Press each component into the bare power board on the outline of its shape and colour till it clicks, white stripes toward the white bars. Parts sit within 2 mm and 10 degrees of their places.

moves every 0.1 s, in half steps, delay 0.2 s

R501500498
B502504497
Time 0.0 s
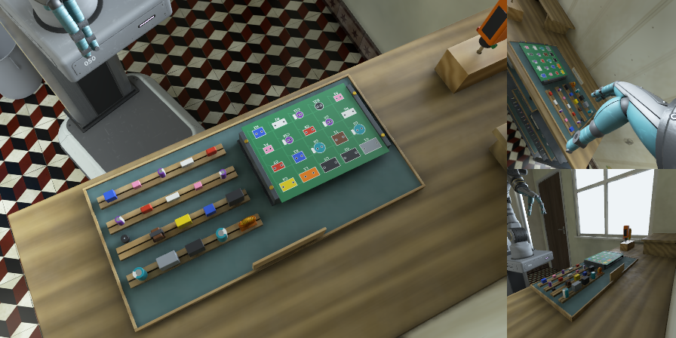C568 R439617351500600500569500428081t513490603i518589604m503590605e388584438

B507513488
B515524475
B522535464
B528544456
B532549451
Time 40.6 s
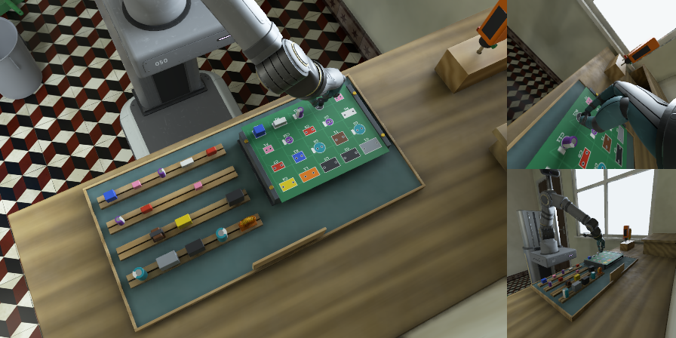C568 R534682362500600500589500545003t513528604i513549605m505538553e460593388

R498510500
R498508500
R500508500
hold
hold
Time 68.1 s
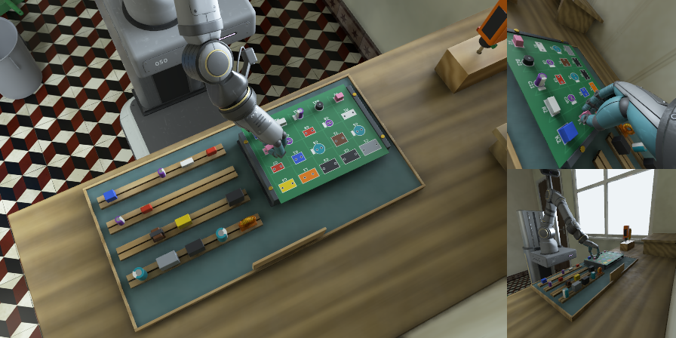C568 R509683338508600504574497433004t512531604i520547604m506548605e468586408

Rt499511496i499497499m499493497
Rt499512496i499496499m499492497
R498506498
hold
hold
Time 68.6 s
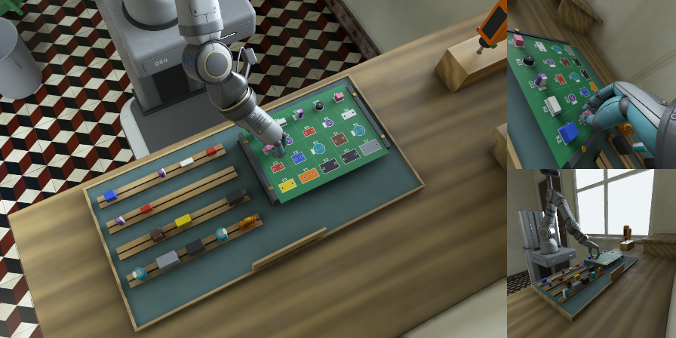C568 R509684338508600504574496433003t512532604i520547605m505548605e469586408

R498500498m499491496
R498494498
R498494500502498500500
R498494500502498498500
R498496502t499508497i499498499m500493497
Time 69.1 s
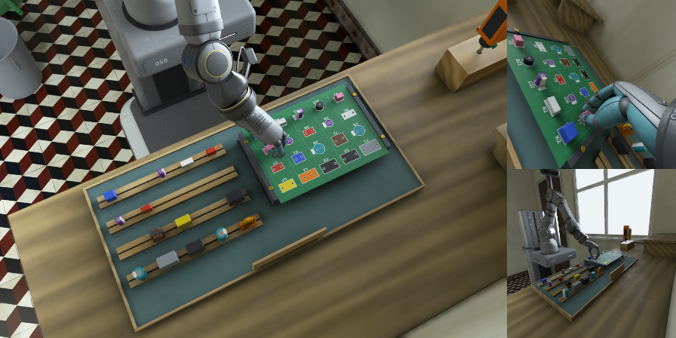C568 R509683338508600504574497433003t512532604i520547605m505548605e469586408

R498500500
R498504500
R498508500
R498508500
R500508500
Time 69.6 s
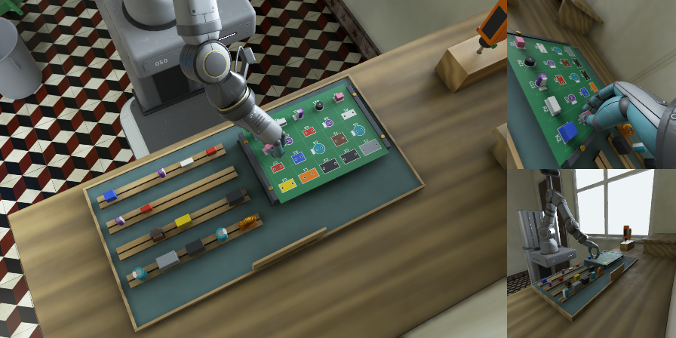C568 R509683338509600505575497434004t512531604i520547605m504548605e469586408

Rt499509497i499496499
Rt499511497m500492497
Rt499512496i499495499
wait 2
R498496498
R498490498
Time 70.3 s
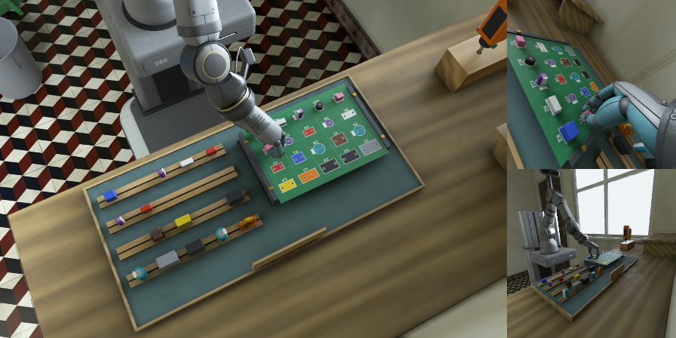C568 R509684338509599505575497434003t512532604i520547605m504548605e469586408

R498490498
Rt498510496i499497498
R501496496t498508497i500498499m501493497
R504498493
R504502493
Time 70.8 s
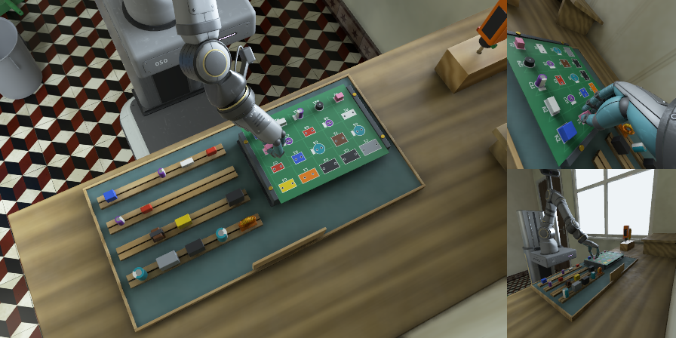C568 R509683338509600505575497434003t512532604i520547605m504548606e468586408

R501506496m499494497
R498508498
R498508500
R500508500
R500508500
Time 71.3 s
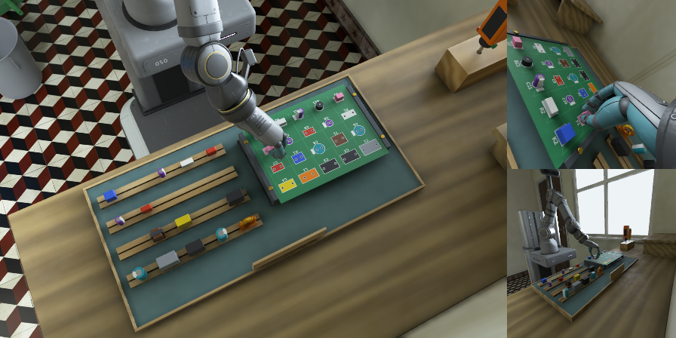C568 R509683337509600505575497434004t512531604i520547605m505548606e469586407

hold
Rt499510497i499497499m500493497
Rt499512496i499496498m500492496
hold
Rm500492497
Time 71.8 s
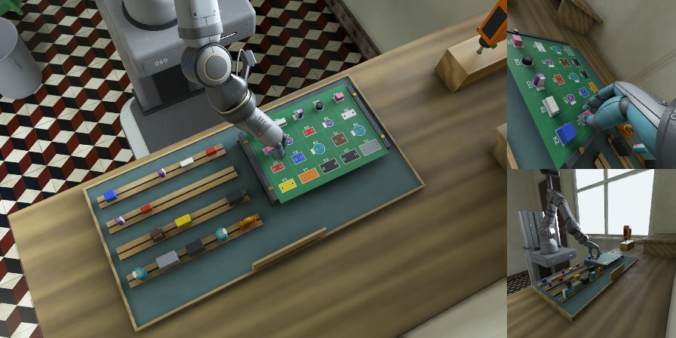C568 R509684337509600505575497434003t512531604i520547605m505548605e470586407

hold
R500502500
R500496500
R498494502
R494494507
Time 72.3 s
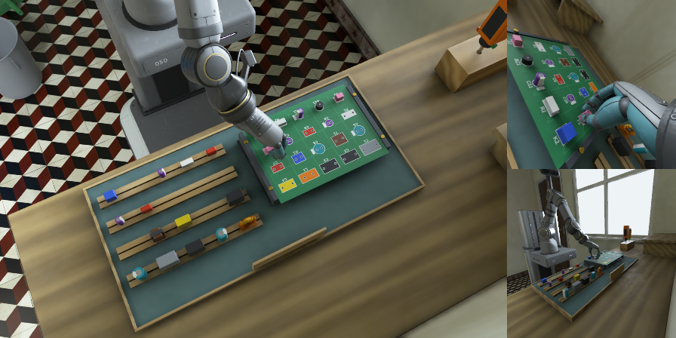C568 R509684337509600505575497434003t512532604i520546604m506548605e469586407

R494496509t499508498i499498500m499493497
hold
R498502502t499508497
R498504500
R498508498
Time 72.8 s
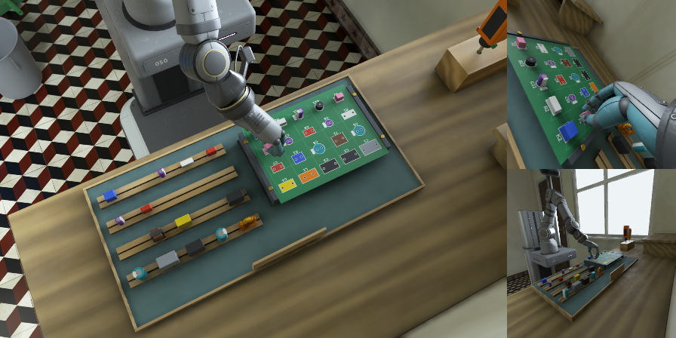C568 R508683339509600505575497434004t512531605i520547605m505548606e468586408

R500508500
R500508500
Rt499510497i499497499m500493497
Rt499511496i499496498
Rt499512496m500492496
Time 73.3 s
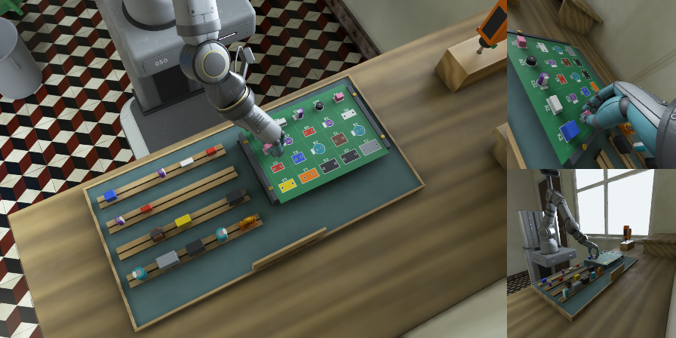C568 R508684339509599505575497434003t512531604i520547605m505548605e468586408

hold
hold
R498500498
R498494498
R501492496
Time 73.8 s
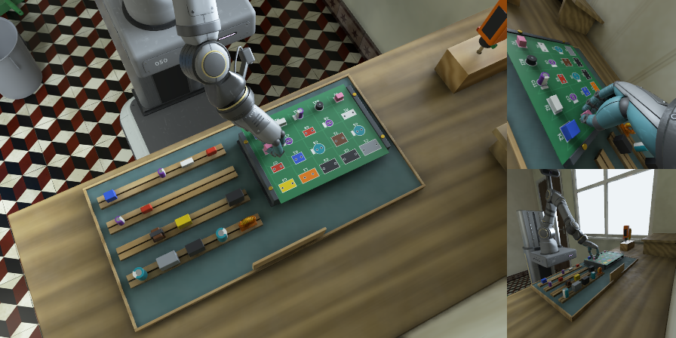C568 R508684339509599505575497434003t512531604i520546604m505548605e468586408

R504494493
Rt499508498i500498500m500494498
R501500494
R500504498
R500506500t499509497i499498499
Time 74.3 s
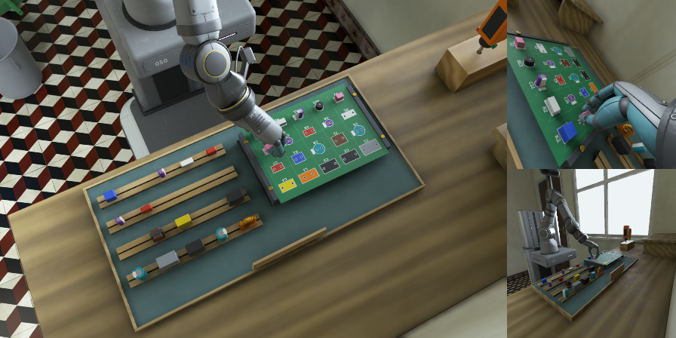C568 R509683338509600505575497434004t512531604i520547605m505548605e468586408

R500508500
R498508500
hold
Rt499510496i499496498m499492496
Rt499511496m499491496
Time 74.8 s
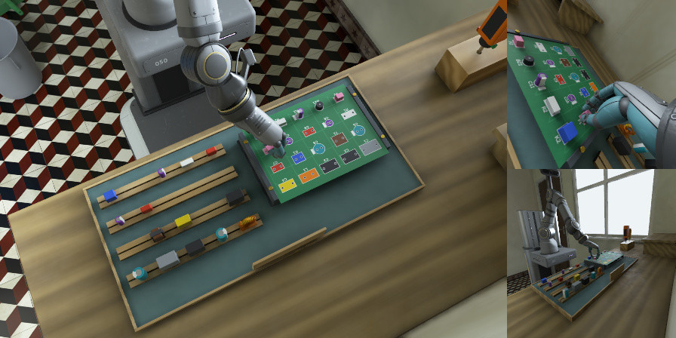C568 R509684338509600505575497434004t512532605i520547605m506548606e469586407

Rt499512495
hold
hold
R498500498t499512496i499496499
R498494500
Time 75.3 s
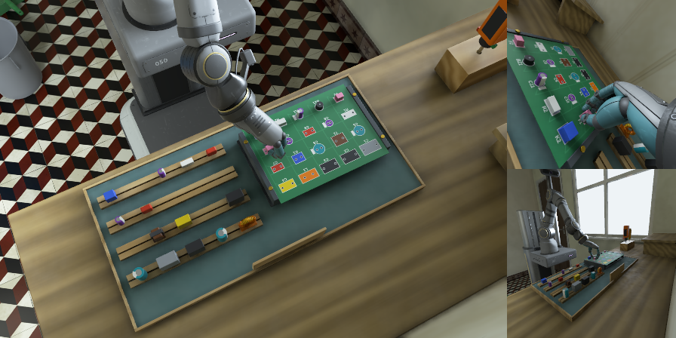C568 R509684338509600505575497434003t512532604i520547604m505548605e469586407

R500492502
R501494504
Rt499508497i499498499m500493497
R502500500
R500504500
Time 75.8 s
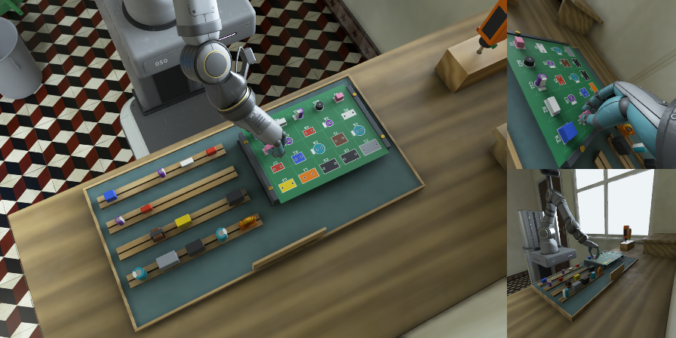C568 R509683338509600505575497434003t512532604i520547605m505548605e468586408

R500506500m499493497
R498508500
R498508498
hold
Rt499509497
